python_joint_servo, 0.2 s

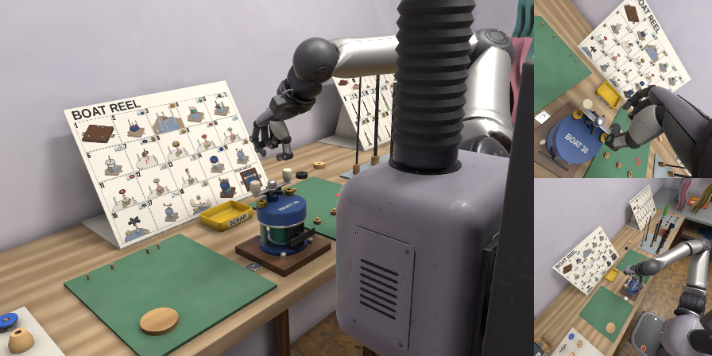R joints 152 61 56 132 -89 -74 68, 409 -133 173, 0 0 -100, 100 -2 0, 18, tips 14 18 90, 14 61 91, 5 36 62, -8 34 55. Torso joints 597. Base. Camera -158 409 429, 69 -64 -35, -69 -72 -5
arm.servo_j([2.652, 1.066, 0.984, 2.312, -1.554, -1.297, 1.195])
arm.gripper.move(0.018)
arm.move_thumb(0.014, 0.018, 0.090)
arm.move_index(0.014, 0.061, 0.091)
arm.move_middle(0.005, 0.036, 0.062)
arm.move_ring(-0.008, 0.034, 0.055)
torso.move(0.597)
base.move(0.000, 0.000, 0.000)

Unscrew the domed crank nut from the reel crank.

arm.servo_j([2.626, 1.058, 0.990, 2.328, -1.589, -1.310, 1.264])
arm.gripper.move(0.017)
arm.move_index(0.014, 0.058, 0.091)
